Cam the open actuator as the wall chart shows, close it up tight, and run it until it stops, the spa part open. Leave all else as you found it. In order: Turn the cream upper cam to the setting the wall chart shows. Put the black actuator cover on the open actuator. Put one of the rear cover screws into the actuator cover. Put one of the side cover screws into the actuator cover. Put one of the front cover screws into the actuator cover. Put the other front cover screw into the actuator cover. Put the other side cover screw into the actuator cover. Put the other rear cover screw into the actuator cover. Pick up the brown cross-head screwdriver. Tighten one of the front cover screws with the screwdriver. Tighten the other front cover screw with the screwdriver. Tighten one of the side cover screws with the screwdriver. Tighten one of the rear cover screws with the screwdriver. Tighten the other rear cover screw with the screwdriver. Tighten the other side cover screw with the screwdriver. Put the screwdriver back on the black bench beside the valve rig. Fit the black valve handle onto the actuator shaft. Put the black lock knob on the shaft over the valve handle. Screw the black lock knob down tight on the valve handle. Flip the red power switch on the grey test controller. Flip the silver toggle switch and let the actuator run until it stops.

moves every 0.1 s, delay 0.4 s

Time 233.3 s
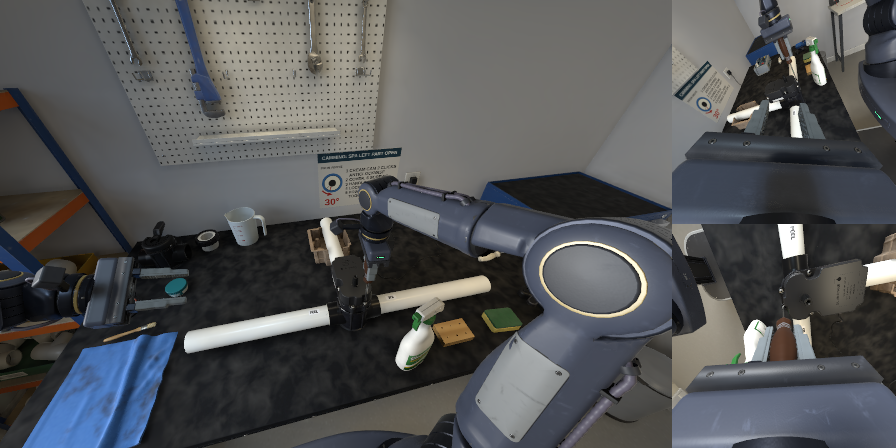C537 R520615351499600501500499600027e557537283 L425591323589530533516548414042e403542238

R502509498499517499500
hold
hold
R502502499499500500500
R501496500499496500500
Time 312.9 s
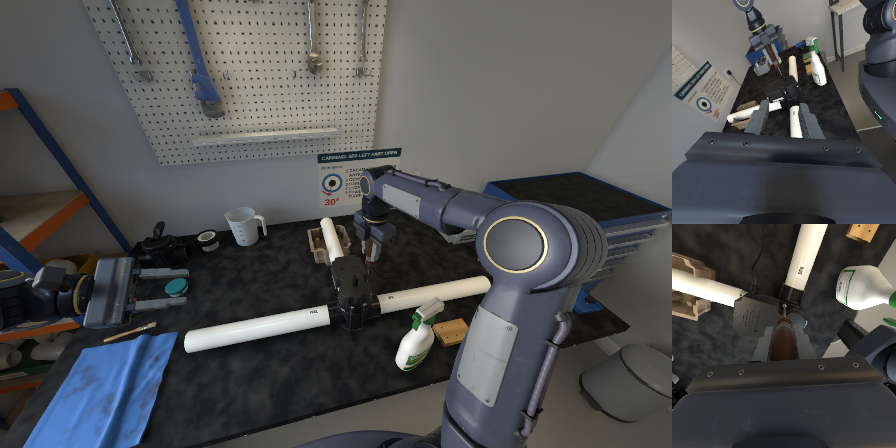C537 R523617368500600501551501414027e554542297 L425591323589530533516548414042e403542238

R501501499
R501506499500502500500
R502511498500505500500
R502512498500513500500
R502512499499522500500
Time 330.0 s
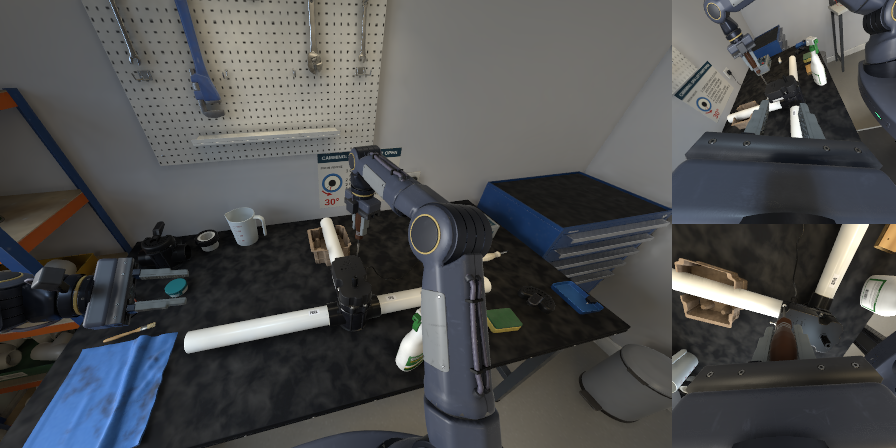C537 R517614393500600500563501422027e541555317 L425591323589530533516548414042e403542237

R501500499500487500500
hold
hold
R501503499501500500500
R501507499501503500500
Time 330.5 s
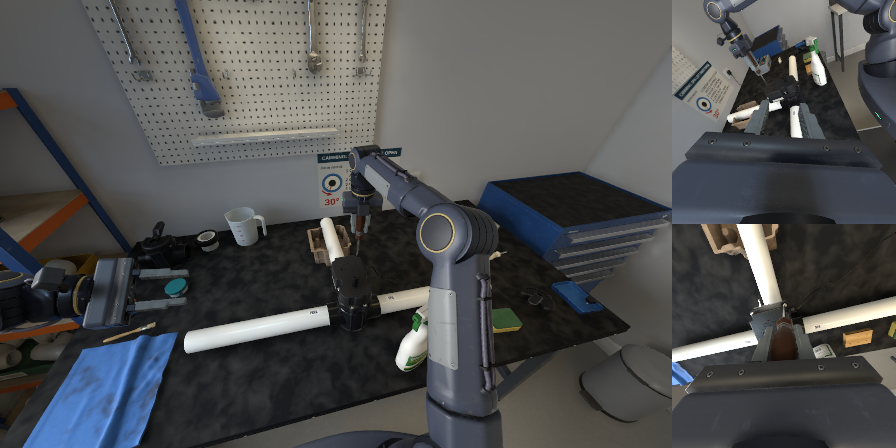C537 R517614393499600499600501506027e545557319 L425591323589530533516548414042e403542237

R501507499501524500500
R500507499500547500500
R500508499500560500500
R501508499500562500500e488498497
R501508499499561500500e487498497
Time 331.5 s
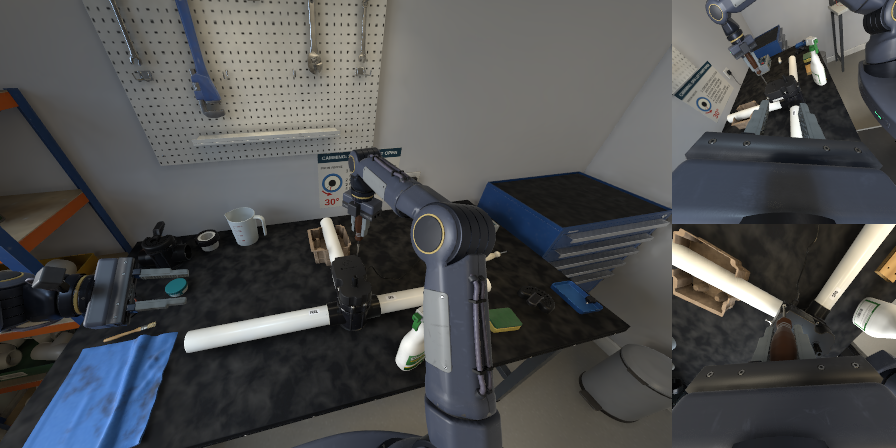C537 R517615393500600502555501416027e540554317 L425591323589530533516548414042e403542238

R502508498499563500500
R501508498498563500500
R501508498498562500500
R501508497498562500500
R501508497498563500500
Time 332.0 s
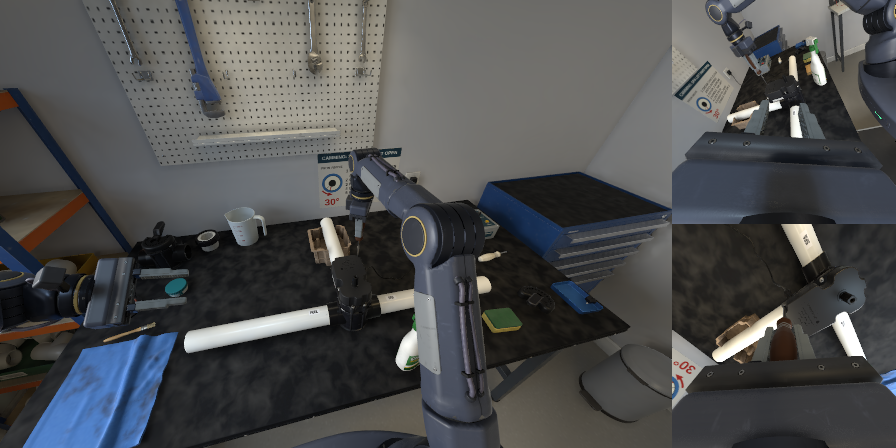C537 R518615393500600502449502414027e535553316 L425591323589530533516548414042e403542238

R501508497498562500500
R501508498498563500500e484504501
R501508497498563500500e484504501
R501508497498562500500e486505501
R501508497498563500500e487505501
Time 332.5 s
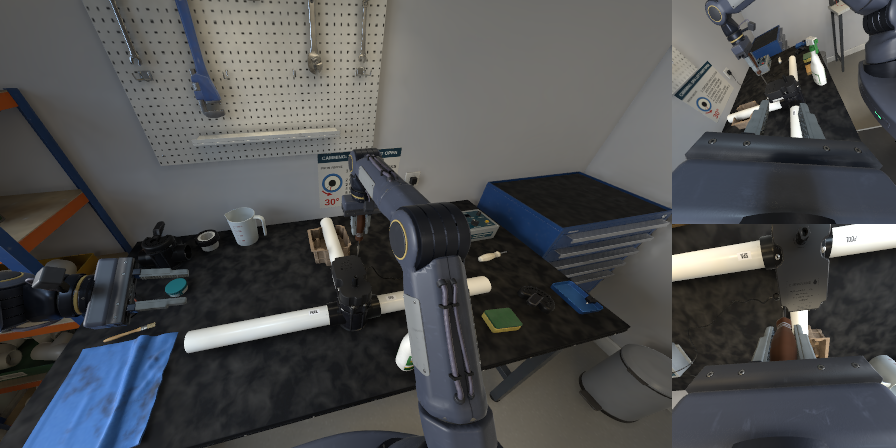C537 R518615393501600501400501495027e531553315 L425591323589530533516548414042e403542238

R501508498498562500500e487505501
R501508498498562500500e487505501
R501508497498563500500e487505501
R501508497498562501500e487506501
R501508498498563501500
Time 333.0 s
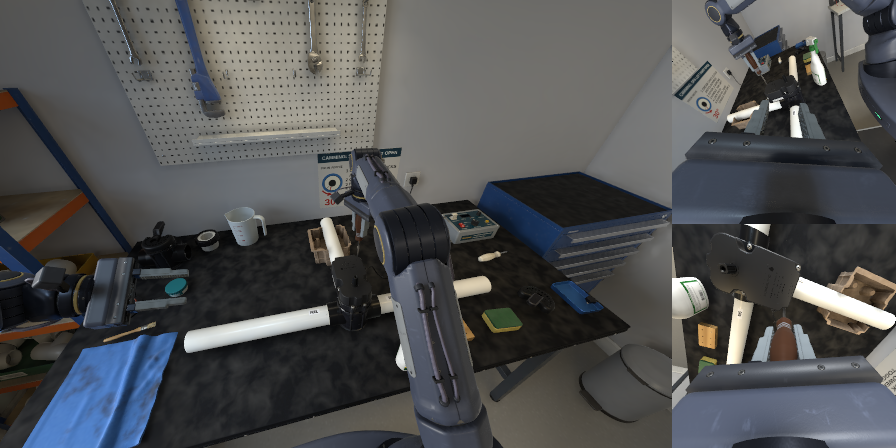C537 R518615393500600501451499587027e525554314 L425591323589530533516548414042e403542238

R500508498498563500500
R500508498498562500500
R500508498498558500500
R501508498498537501500
R500508498499517501500
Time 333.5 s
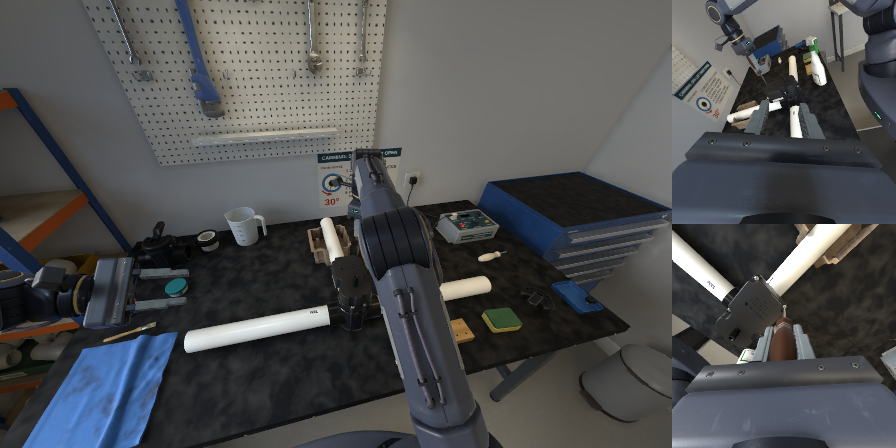C537 R518615393499600501555500583027e519555314 L425591323589530533516548414042e403542238

R500508498499504500500
hold
R501506499
R501501499
R500495500499496501500
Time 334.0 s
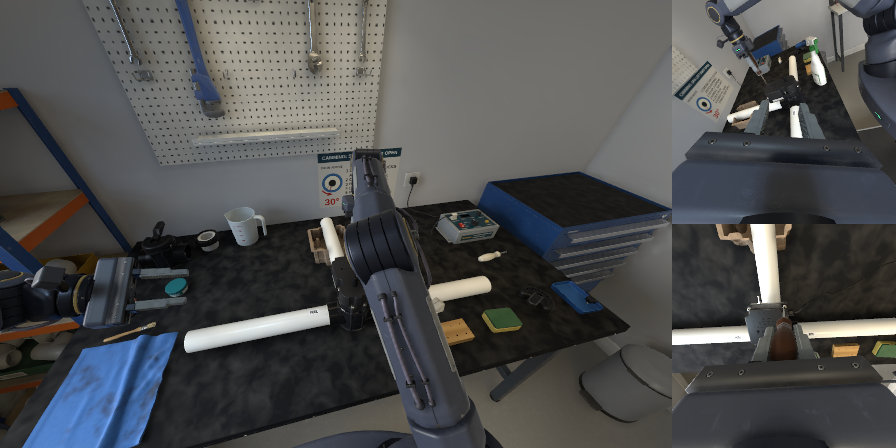C537 R518615393499600502598500522027e515557314 L425591323589530533516548414042e403542238

R500494500500475501500
R500495499500453501500
R501498498500442500500
R502499498500440500500
R501499499500439500500e508499502
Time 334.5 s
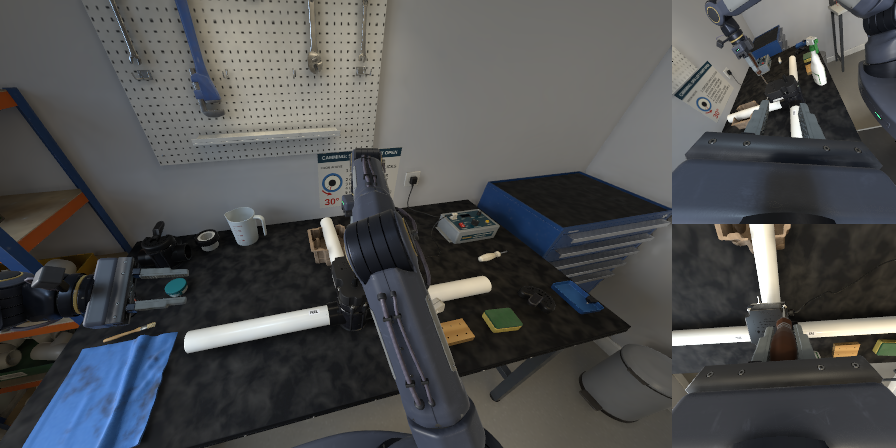C537 R517614393499600501596501527027e516557314 L425591323589530533516548414042e403542237

R501499499500439500500
R501499499500439500500
R502499498500439501500
R502500498500439501500
R501500499500439500500
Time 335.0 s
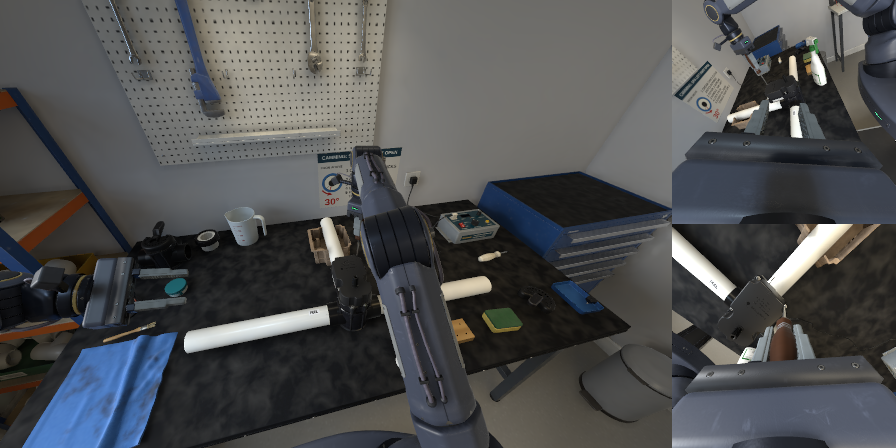C537 R517614393499600499536501593027e521556314 L425591323589530533516548414042e403542237

R501499499500440500500
R501499499500439500500
R502499499500439500500
R501499499501439500500
R501499499500439500500e506500501
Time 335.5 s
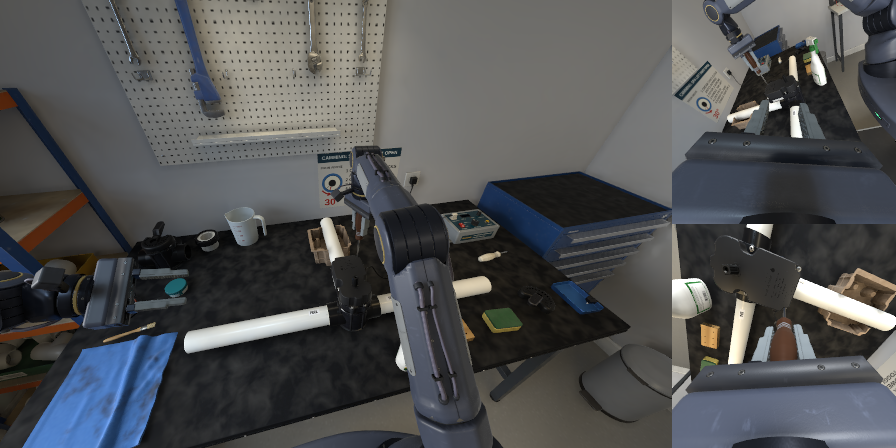C537 R517614392500600498433501574027e526555315 L425591323589530533516548414042e403542237

R501500499500439500500
R501500500500440500500
R501499500500438500500
R501499499500439500500
R501499499500439500500
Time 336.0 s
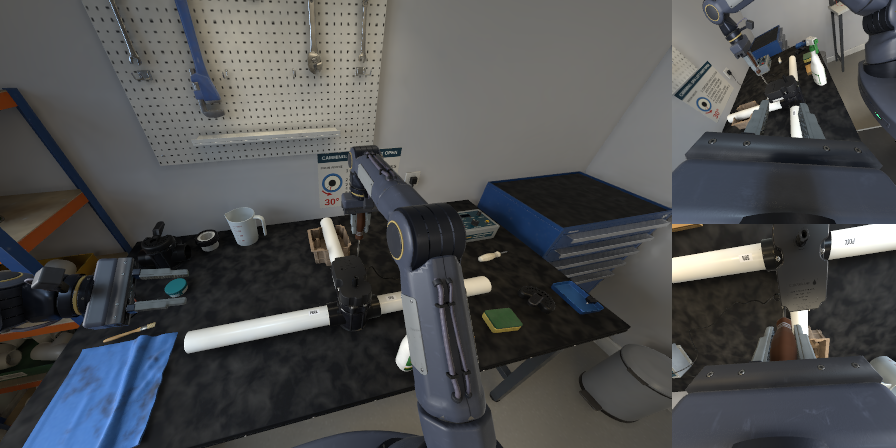C537 R518614393501600499407501464027e532554316 L425591323589530533516548414042e403542237

R500499499500439500500
R500499499500440500500
R500499499500440501500
R501499499500438501500
R501499499500439500500
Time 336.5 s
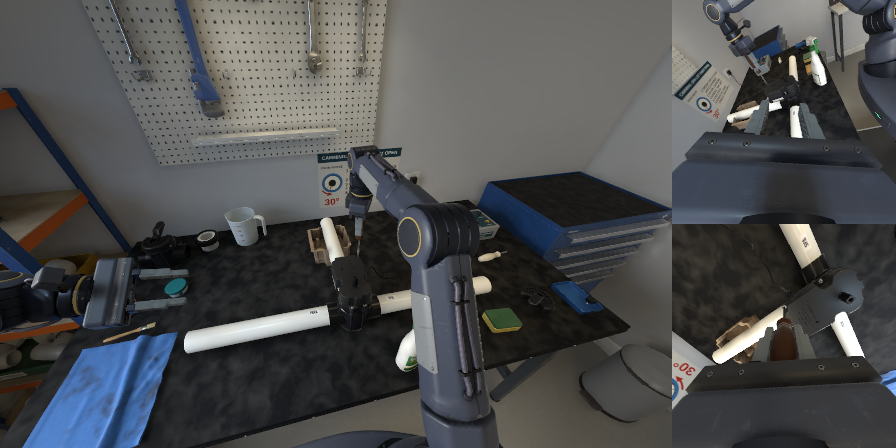C537 R518614393502600500480501402027e536554316 L425591323589530533516548414042e403542237

R500499499501439500500e505502502
R500500499501440500500
R500499498500443500500
R501499499500463500500
hold
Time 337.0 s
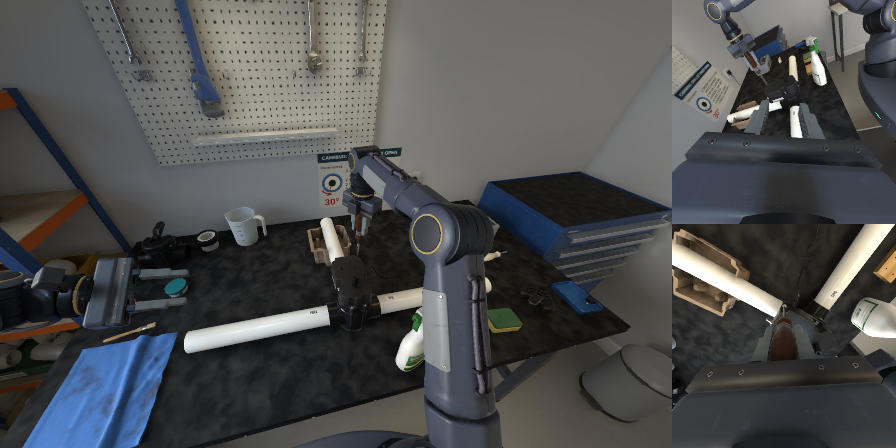C537 R517614393500600501579500438027e542555317 L425591323589530533516548414042e403542237

hold
R500499498500500500500
R500500498
R501504498
R501508499499504500500
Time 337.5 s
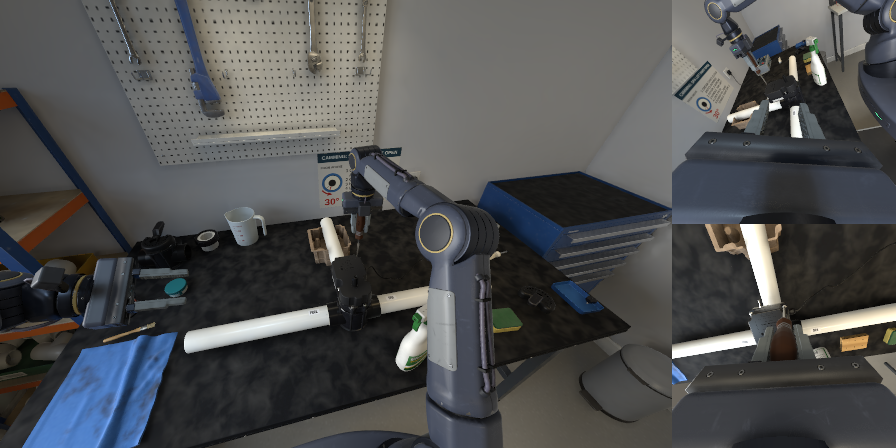C537 R517614393499600501600501509027e544556318 L425591323589530533516548414042e403542237

R501508499499524500500
R500508499499546500500
R501508498499559500500
R501508498499563500500
R501508498499563500500
